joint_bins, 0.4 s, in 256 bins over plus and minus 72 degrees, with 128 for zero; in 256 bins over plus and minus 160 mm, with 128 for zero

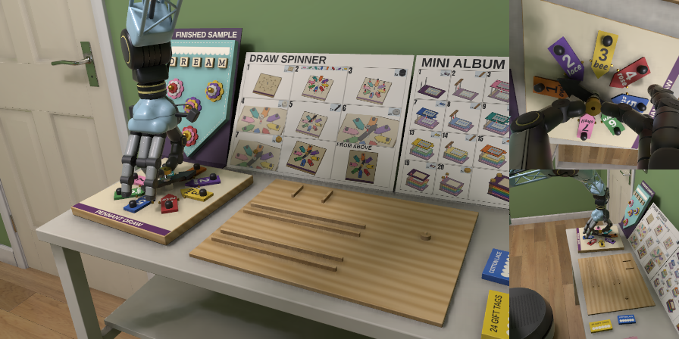R joints 37 69 50 102 -71 50 -127, 711 -5 64, -2 0 -100, -100 5 2, 22, tips 0 -25 157, 30 100 174, 0 20 160, -30 100 174. Torso joints 638. Camera -135 -589 495, 84 36 -40, 36 -93 -8

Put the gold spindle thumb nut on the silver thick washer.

128 128 128 128 128 128 128 13 128 128 128 128 128 128 128 128 128 128 128 128 128
